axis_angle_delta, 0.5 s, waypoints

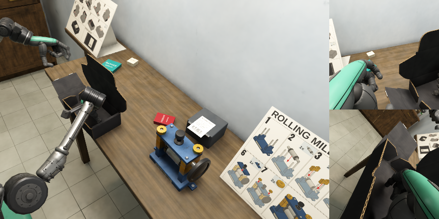R 628 -38 836, 20 -1 -98, 5 100 0, 51, tips 12 2 124, 13 93 126, 6 44 73, -10 41 65, -21 39 59. L 608 191 976, 15 -52 -84, -99 -8 -13, 37, tips 15 -11 113, 15 -82 114, 6 -43 75, -10 -40 66, -21 -39 59. Base. Camera 377 -726 1559, 49 53 -69, 78 -62 7

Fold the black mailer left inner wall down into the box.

right position: 0.1 -0.4 -1.9; rotation: -0.46 0.89 -0.01 1.3; gripper: 5.4; thumb: 0.3 -0.2 0.1; index: 0.2 0.1 0.0; middle: 0.0 0.0 0.0; ring: 0.0 0.0 -0.1; little: 0.0 0.0 0.0
left position: 0.3 -0.1 -0.3; rotation: 0.62 0.74 0.28 0.4; gripper: 5.6; thumb: 0.0 1.5 1.0; index: -0.1 -1.8 1.1; middle: 0.0 0.0 0.0; ring: 0.1 0.0 0.0; little: 0.0 0.0 0.0
base: 0.0 0.0 0.0
